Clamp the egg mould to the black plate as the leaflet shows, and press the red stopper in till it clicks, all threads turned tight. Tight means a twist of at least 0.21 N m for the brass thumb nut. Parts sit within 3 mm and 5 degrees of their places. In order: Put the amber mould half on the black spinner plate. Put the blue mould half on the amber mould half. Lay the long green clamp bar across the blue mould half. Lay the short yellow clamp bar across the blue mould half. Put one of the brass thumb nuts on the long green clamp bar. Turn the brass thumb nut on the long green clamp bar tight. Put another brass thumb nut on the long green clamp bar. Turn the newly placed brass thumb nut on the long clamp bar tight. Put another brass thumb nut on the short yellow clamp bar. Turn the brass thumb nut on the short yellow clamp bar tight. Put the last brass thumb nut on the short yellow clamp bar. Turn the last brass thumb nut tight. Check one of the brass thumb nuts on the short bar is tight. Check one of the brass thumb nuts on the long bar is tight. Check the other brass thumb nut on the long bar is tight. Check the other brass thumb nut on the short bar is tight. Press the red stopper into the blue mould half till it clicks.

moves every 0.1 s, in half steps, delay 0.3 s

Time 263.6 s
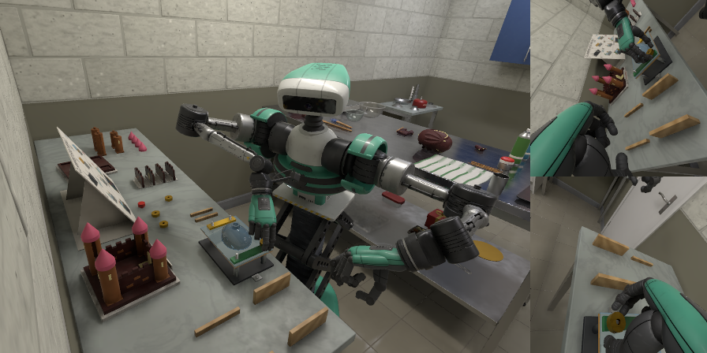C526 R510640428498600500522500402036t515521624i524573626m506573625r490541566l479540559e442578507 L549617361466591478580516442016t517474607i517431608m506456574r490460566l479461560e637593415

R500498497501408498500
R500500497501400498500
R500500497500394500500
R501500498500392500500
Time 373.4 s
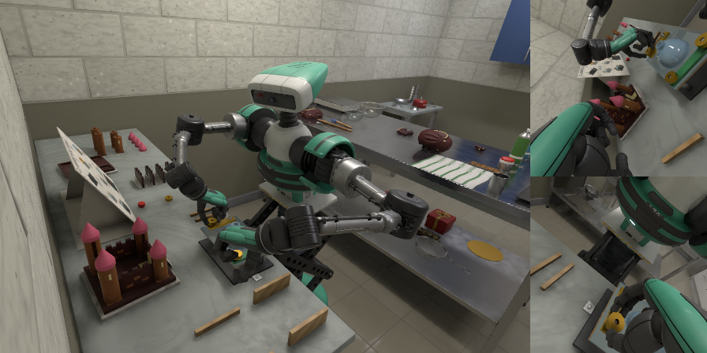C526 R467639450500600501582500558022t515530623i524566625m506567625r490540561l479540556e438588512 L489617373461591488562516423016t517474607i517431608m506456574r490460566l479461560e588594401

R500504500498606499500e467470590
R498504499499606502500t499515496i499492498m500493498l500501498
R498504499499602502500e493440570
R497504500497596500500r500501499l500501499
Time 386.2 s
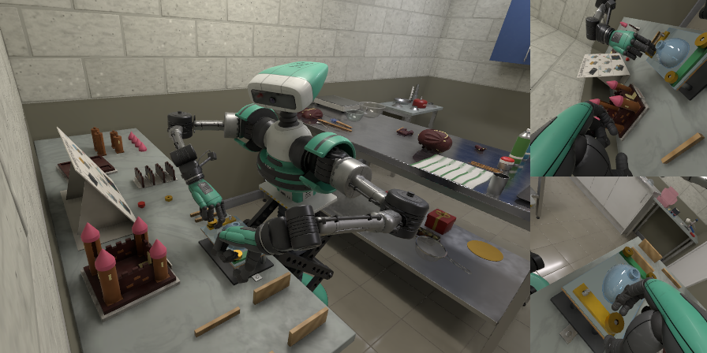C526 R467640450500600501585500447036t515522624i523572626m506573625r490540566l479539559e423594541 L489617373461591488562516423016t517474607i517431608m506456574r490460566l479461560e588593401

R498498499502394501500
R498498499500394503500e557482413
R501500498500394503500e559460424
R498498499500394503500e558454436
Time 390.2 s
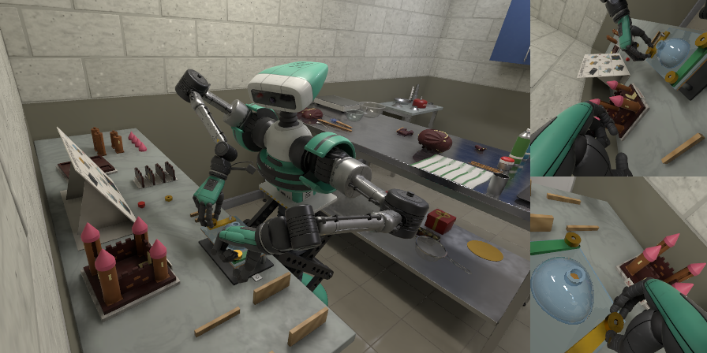C526 R468640450501600500448501415022t515528624i524566625m506566625r490543556l478542550e437555537 L489617373461591488562516423016t517474607i517431608m506456574r490460566l479461560e588593401

R500500497500608503500e543530420
R502500497500608503500t503516495i498494498e508576426
R502500497502608501500e486610435
R502500497503598500500t505515496e488612446 Le500498500
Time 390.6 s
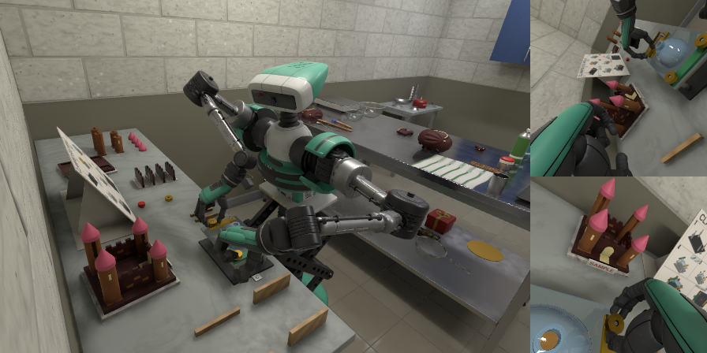C526 R469640449501600499402501479023t514527624i524564625m506565625r490543556l478542550e449553520 L489617373461591488562516423016t517474607i517431608m506456574r490460566l479461560e588593401

R503500500502582501500
R504500501500556500500m499491497
R504500501501526498500
hold
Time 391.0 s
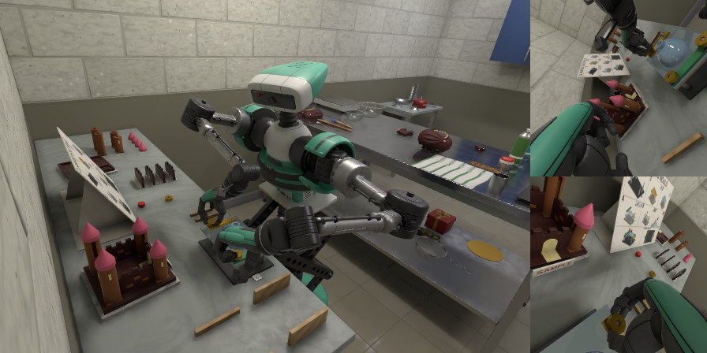C526 R468640449500600500414500551022t513529623i523565625m506568625r490543556l478542550e448572506 L489617372461591488562516423016t517474607i517431608m506456574r490460566l479461560e588593401

hold
R504500501501498498500t504509498i499495499m500492498
R504502501501494498500t502503499i500498499m500497499
R504502501501490498500t500499500i500501500m500501500
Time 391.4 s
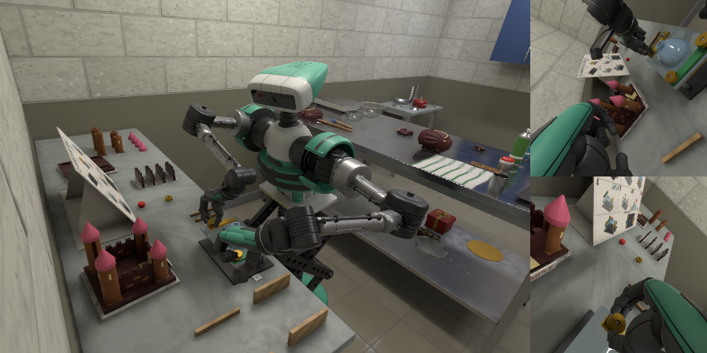C526 R468640449500600500425500566022t513529623i523565625m506568626r490543556l478542550e449576504 L489617373461591488562516423016t517474607i517431608m506456574r490460566l479461560e588593401

R504502501501482498500t500499500i500501500m500501500e493508502
R504502501501454498500t500498500i500502500m500502500e476516515
R503502502501424498500t500497500i500502500m500502500
R502500501501410498500t500497500i500502500m500503500e470470540
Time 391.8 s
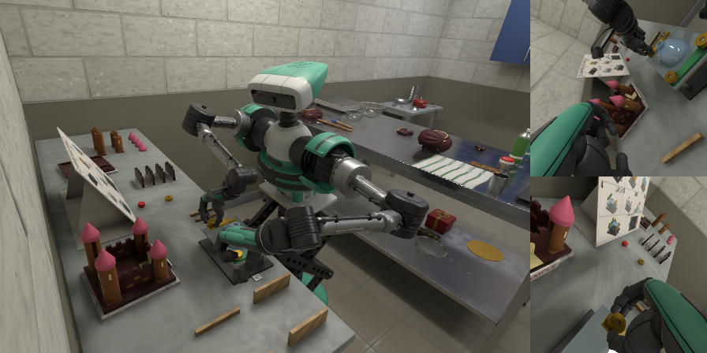C526 R468641449500600500421500561025t513528623i524566625m506570626r490543556l478542550e449576504 L489617373461591488562516423016t517474607i517431608m506456574r490460566l479461560e588593401

R500498503501410498500i500503500
R500500503501410498500t501497501m500501500r500499502l500499501
R500500503501416498500t501497501i500502500r500498506l501498505
R500500503500446500500t501497501r500498504l500498504
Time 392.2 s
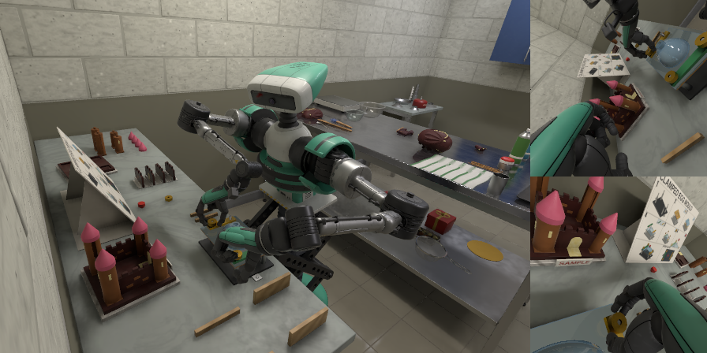C526 R469641449500600500400500510030t513525623i524569625m506573626r490543556l478542550e444575509 L489617372461591488562517423016t517474607i517431608m506456574r490460566l479461560e588593401

Ri500501500r500498506l501499506
Rt501499500r500499505
Rr500499505l501500504
Rr500500502
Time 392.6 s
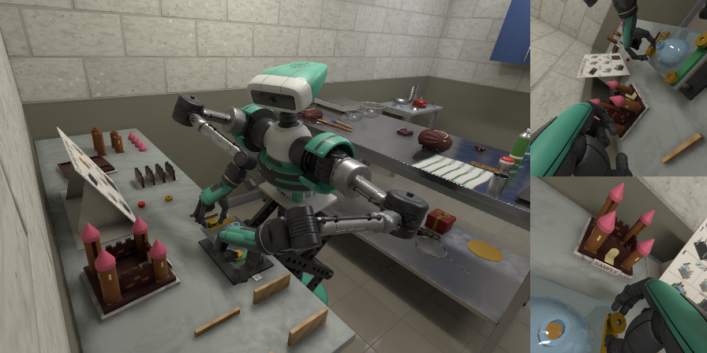C526 R469641449500600500408500461035t514522624i524571625m506573626r490541560l478540555e437572519 L489617373461591488562516423016t517474607i517431608m506456574r490460566l479461560e588593401

Rt500502500i500498500m500496499r500500501
Rt500508500i500492500m500490499
R502498501500502500500t500511500i500489500m500487499
Rt500511500i500489500m500492500
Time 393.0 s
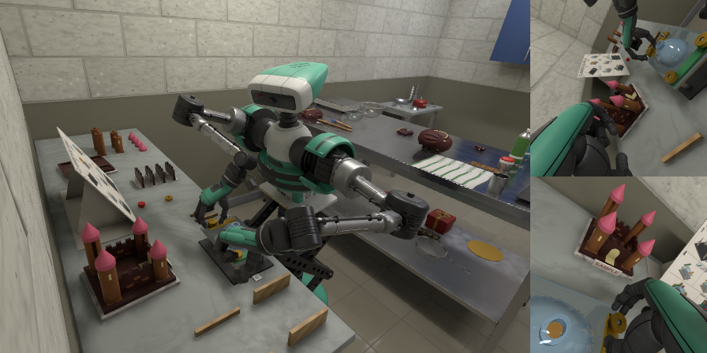C526 R469641449500600500408500462036t515522624i524572625m506573626r490540565l479539559e437572520 L489617372461591488562516423016t517474607i517431608m506456574r490460566l479461560e588593401

R503500502500502500500t501505498i499498499m500496498
R503500502t503522492i498491496m499488494r500500498l500500498
R503500502500502500500t505537482i497483493m499480490r500500497
R502498501500506500500t505539480i497480492m499478489l501500497
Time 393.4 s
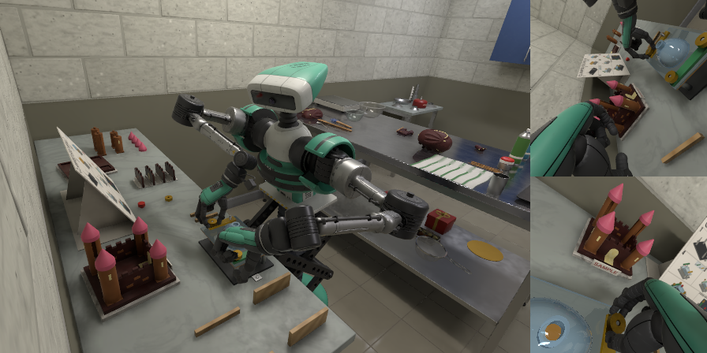C526 R469641449500600500407500463023t515528625i525564626m506567627r490540566l479539559e437572520 L489617372461591488562516423016t517474607i517431608m506456574r490460566l479461560e588593401

R502498501500508500500t504534484i497481493m500479490r500500497
R503498500498512499500t503528489i497484495m500481493r500500497l501501498
R501498498500516500500t503530487i497483494m500480491l500500498
R501498498500524500500t505534484i496481493m499478490r500500497l500500498
